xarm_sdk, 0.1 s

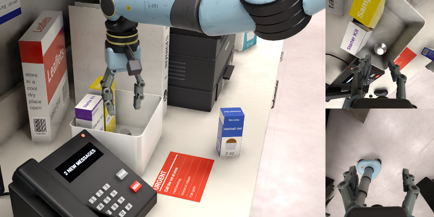R 516 -241 214, 0 0 -100, 0 -100 0, 104. L 347 704 155, 0 0 -100, -5 -100 0, 46. Camera -493 911 634, 82 -29 -49, -32 -95 3
right.set_servo_cartesian([515.6, -240.8, 214.4, 180.0, 0.0, 0.0])
right.set_gripper_position(850)
left.set_servo_cartesian([346.8, 703.7, 154.8, 179.9, -0.1, -2.6])
left.set_gripper_position(379)

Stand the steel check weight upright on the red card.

left.set_servo_cartesian([347.9, 703.4, 151.2, 179.9, -0.1, -2.6])
